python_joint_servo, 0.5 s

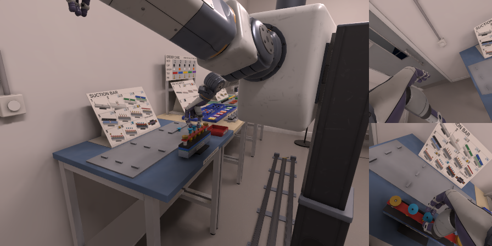R joints 75 47 -95 130 42 -75 80, 436 -107 980, -11 2 -99, 98 19 -11, 20, tips 15 28 124, 24 63 125, 6 62 125, -10 41 61, -21 40 55. L joints 157 73 -101 122 98 -115 70, 353 353 1378, 0 0 -100, -88 -48 0, 96, tips 15 12 123, 21 -106 124, 4 -106 125, -13 -107 122, -28 -104 102. Torso joints 784. Base. Camera -115 624 1257, 62 -74 -28, -77 -64 1
right.servo_j([1.315, 0.822, -1.654, 2.270, 0.739, -1.311, 1.391])
right.gripper.move(0.020)
right.move_thumb(0.015, 0.028, 0.124)
right.move_index(0.024, 0.063, 0.125)
right.move_middle(0.006, 0.062, 0.125)
right.move_ring(-0.010, 0.041, 0.061)
right.move_little(-0.021, 0.040, 0.055)
left.servo_j([2.745, 1.274, -1.765, 2.133, 1.712, -2.009, 1.226])
left.gripper.move(0.096)
left.move_thumb(0.015, 0.012, 0.123)
left.move_index(0.021, -0.106, 0.124)
left.move_middle(0.004, -0.106, 0.125)
left.move_ring(-0.013, -0.107, 0.122)
left.move_little(-0.028, -0.104, 0.102)
torso.move(0.784)
base.move(0.000, 0.000, 0.000)

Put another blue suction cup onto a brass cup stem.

right.gripper.move(0.036)
right.move_thumb(0.015, 0.022, 0.124)
right.move_index(0.024, 0.071, 0.125)
right.move_middle(0.006, 0.072, 0.125)
right.move_ring(-0.010, 0.041, 0.063)
right.move_little(-0.021, 0.040, 0.057)
